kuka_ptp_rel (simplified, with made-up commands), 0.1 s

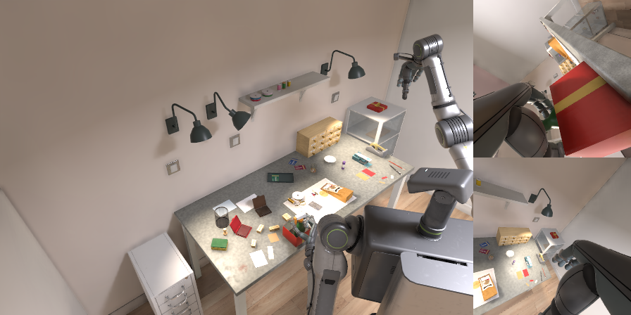R joints 120 7 37 13 -115 27, 712 39 1438, 0 0 -100, 100 0 0, 114, tips 18 -13 147, 25 124 148, 5 125 149, -15 125 145, -33 123 122. L joints -30 2 122 -124 -11 38, 431 419 794, 59 80 13, -79 60 -14, 53, tips 18 -21 148, 28 -91 149, 8 -91 149, -12 -48 79, -25 -46 71. Torso joints 650. Camera -691 344 2020, 76 27 -59, 29 -96 -6

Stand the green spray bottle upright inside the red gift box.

L: PTP_REL {A1 -0.27, A2 -0.57, A3 0.14, A4 -2.12, A5 0.22, A6 1.71}
L: GRIP(72.0)
L: SET_thumb({thumb_x 0.0, thumb_y 3.8, thumb_z 0.0})
L: SET_index({index_x 0.0, index_y -3.5, index_z 0.0})
L: SET_middle({middle_x 0.0, middle_y -3.4, middle_z 0.0})
